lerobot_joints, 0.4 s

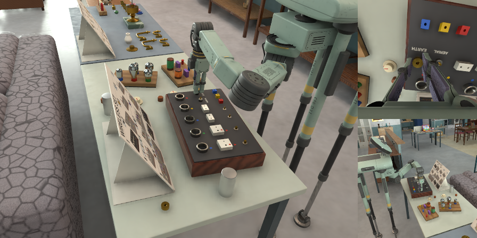R joints -44 98 71 137 71 97 83, 505 -136 103, 1 0 -100, -2 100 0, 22. Torso joints 615. Base. Camera 966 831 727, -29 -75 -60, -94 34 3
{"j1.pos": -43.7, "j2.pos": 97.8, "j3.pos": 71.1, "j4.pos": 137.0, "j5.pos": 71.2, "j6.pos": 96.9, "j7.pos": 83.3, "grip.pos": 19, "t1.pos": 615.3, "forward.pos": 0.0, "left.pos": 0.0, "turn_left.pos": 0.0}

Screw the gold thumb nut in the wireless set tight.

{"j1.pos": -43.4, "j2.pos": 97.9, "j3.pos": 71.3, "j4.pos": 136.9, "j5.pos": 71.3, "j6.pos": 97.2, "j7.pos": 137.4, "grip.pos": 30, "t1.pos": 615.9, "forward.pos": 0.0, "left.pos": 0.0, "turn_left.pos": 0.0}
